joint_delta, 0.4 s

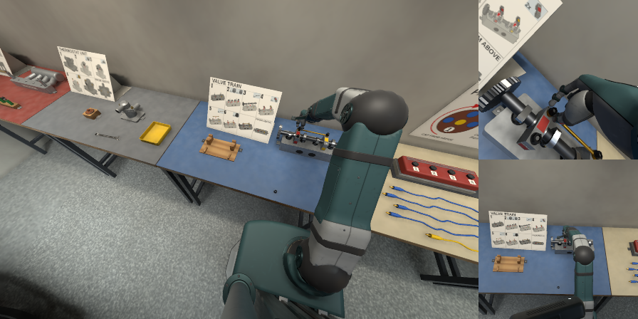R joints -2 39 95 9 0, 699 33 143, 1 0 -100, 100 3 1, 0, tips 4 37 124, 27 57 125, 6 45 69. Torso joints 702. Base. Camera 8 191 780, 52 14 -84, 26 -97 0

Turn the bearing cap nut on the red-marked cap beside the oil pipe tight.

R500501499500500500t513509499i494489498m500500499 B500500500
